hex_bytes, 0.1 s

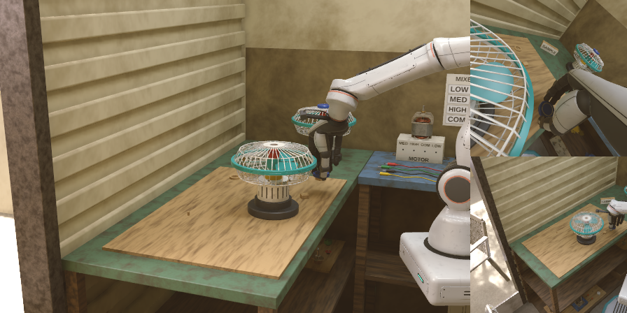R 259 544 1815, 0 100 0, -16 0 99, 43, tips 21 33 176, 30 97 179, 6 99 178, -18 91 173, -39 93 155. Camera 1490, 0 26 96, 100 0 0

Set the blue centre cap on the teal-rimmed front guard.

8357E06B77F98037A2C9C800800800800800800800800800800800800800800800
